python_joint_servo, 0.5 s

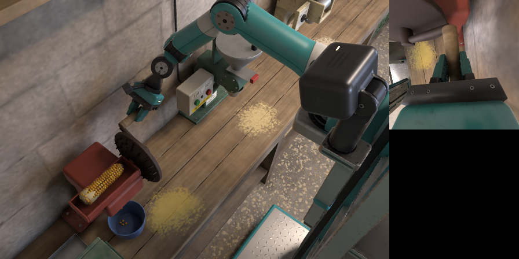R joints -13 62 84 -38 12 114, 747 183 343, 11 65 -75, 99 1 16, 26. Torso joints 800. Camera 120 643 1237, 39 -47 -79, -77 -64 1
arm.servo_j([-0.226, 1.090, 1.470, -0.666, 0.201, 1.995])
arm.gripper.move(0.026)
torso.move(0.800)

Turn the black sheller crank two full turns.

arm.servo_j([-0.242, 1.363, 1.372, -0.632, 0.038, 1.894])
arm.gripper.move(0.020)
